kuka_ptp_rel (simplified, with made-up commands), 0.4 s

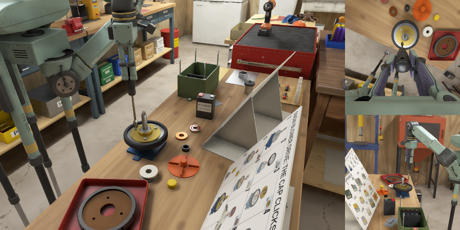R joints -46 122 57 102 49 110 -85, 569 -122 285, 0 -1 -100, 19 -98 1, 31. Torso joints 609. Base. Camera 856 -794 570, -20 83 -53, 98 22 -2

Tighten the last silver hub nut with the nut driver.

PTP_REL {A1 -1.09, A2 0.91, A3 0.19, A4 0.32, A5 -0.81, A6 -0.59, A7 -49.79}
GRIP(22.0)
